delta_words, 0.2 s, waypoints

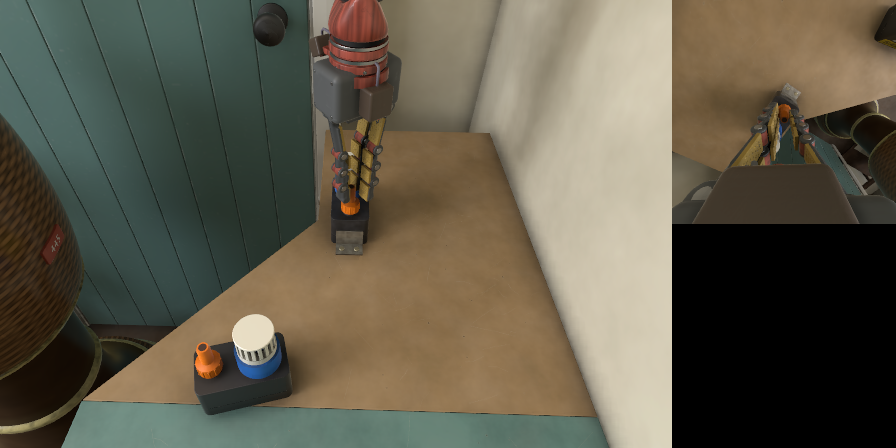R 24 396 472, 0 100 0, -83 -1 -56, 17. Camera 498, 0 71 71, 100 0 0

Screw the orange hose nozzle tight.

R left 1 down 1 ccw 27
